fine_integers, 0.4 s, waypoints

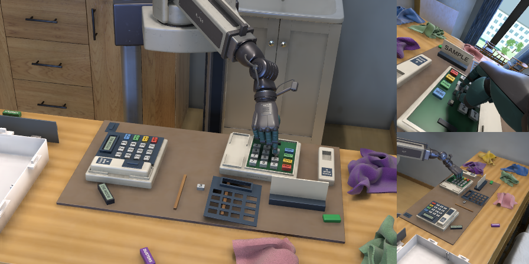R 621 228 68, 17 17 -97, 95 -28 11, 0, tips 15 38 122, 16 64 122, 7 33 70, -8 28 64, -17 31 56. Base. Camera 1986 -190 1025, -83 12 -54, 12 99 3
62149,22763,6818,-24519,-18655,-3709,0,1505,3791,12192,1582,6383,12249,686,3267,6987,-762,2826,6398,-1689,3116,5645,0,0,0

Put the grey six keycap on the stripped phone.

62153,22775,5991,-24522,-18646,-3705,0,1684,5021,11735,1698,5362,12011,686,3237,6997,-786,2838,6336,-1582,3040,5815,-7,-20,1
